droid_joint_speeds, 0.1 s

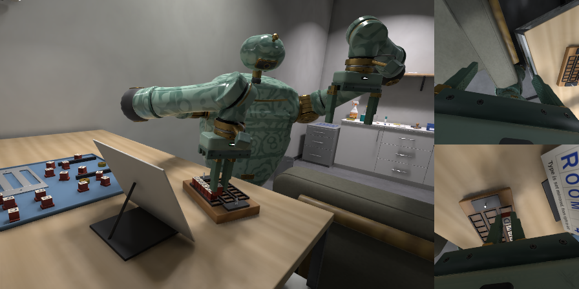R joints 109 38 -81 92 -138 133 -13, 572 -215 74, -4 -9 -100, 31 -95 7, 17. L joints 143 32 -98 94 164 -123 105, 512 143 231, 0 0 -100, 0 -100 0, 110. Torso joints 163. Base. Camera 1079 -331 301, -95 20 -24, 19 98 6

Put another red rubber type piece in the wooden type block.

[-0.14, 0.03, 0.01, 0.05, -0.03, -0.12, 0.09, 0.89, 0.00, 0.00, 0.00, 0.00, 0.00, 0.00, 0.00, 0.00, 0.000, 0.000, 0.000, 0.00]
